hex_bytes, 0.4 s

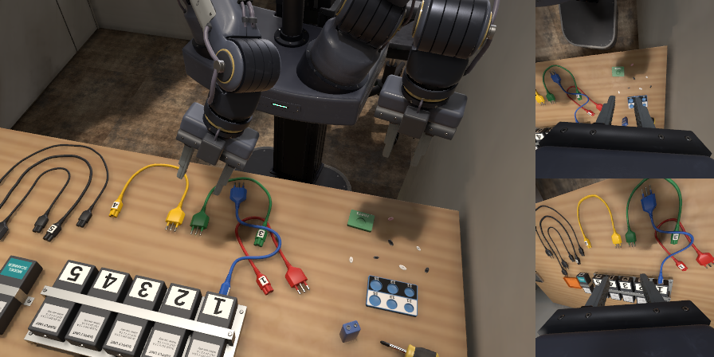R -110 547 438, -37 92 -11, 90 33 -28, 55. L 214 497 451, 0 100 1, 91 0 -42, 34. Camera 739, 0 78 63, 100 0 0

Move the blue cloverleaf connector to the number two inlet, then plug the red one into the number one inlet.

63FB35A5BA1B6406C7A8E800801800800800800B20
